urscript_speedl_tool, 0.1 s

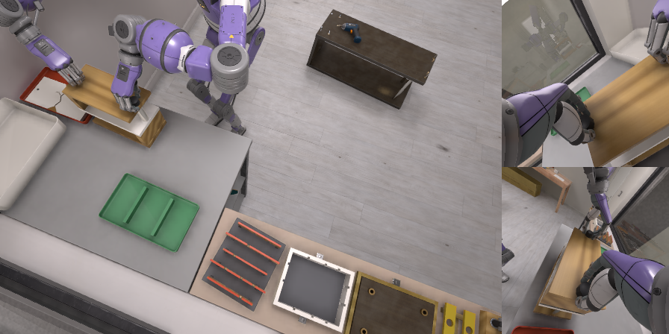R -559 732 596, 0 100 1, 79 1 -62, 26, tips 15 26 125, 21 67 125, 4 67 126, -13 66 122. L -357 732 502, 0 100 0, 44 0 90, 26, tips 15 -26 124, 21 -67 126, 3 -67 126, -13 -66 122. Base. Camera 1721, 3 94 35, 100 -3 0

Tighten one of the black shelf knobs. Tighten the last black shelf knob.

speedl(in_tool([-0.001, 0.006, 0.004, 0.01, 0.03, 1.81]), a=5) # right
rq_move(231) # right
set_thumb([0.010, 0.077, -0.020]) # right
set_index([0.001, -0.044, -0.011]) # right
set_middle([-0.001, -0.025, -0.005]) # right
set_ring([0.000, 0.000, 0.000]) # right
speedl(in_tool([-0.002, 0.007, 0.005, -0.01, -0.02, 1.82]), a=5) # left
rq_move(229) # left
set_thumb([0.006, -0.066, -0.020]) # left
set_index([0.000, 0.035, -0.010]) # left
set_middle([0.004, 0.020, -0.009]) # left
set_ring([0.000, 0.000, 0.000]) # left
set_base([0.000, 0.000, 0.00])
